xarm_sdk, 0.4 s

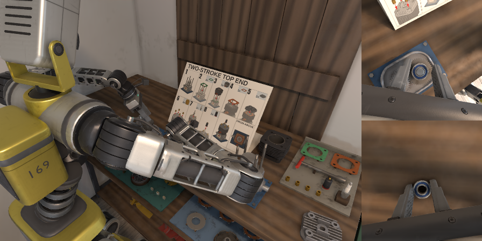R 393 -156 16, 34 6 -94, 17 -99 0, 30. L 447 85 99, 33 -38 -87, -75 -66 0, 38. Base. Camera -189 -545 679, 67 48 -57, 57 -82 -1
right.set_servo_cartesian([393.4, -155.7, 16.2, 180.0, -20.5, 9.7])
right.set_gripper_position(235)
left.set_servo_cartesian([446.7, 85.2, 99.1, 179.8, -30.0, -48.4])
left.set_gripper_position(294)
base.move(0.0, 0.0, 0.0)

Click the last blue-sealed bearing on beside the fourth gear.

right.set_servo_cartesian([393.2, -155.7, 16.5, 180.0, -20.5, 9.7])
right.set_gripper_position(0)
left.set_servo_cartesian([444.5, 86.6, 94.7, 180.0, -29.9, -48.5])
base.move(-0.2, 0.1, 0.0)
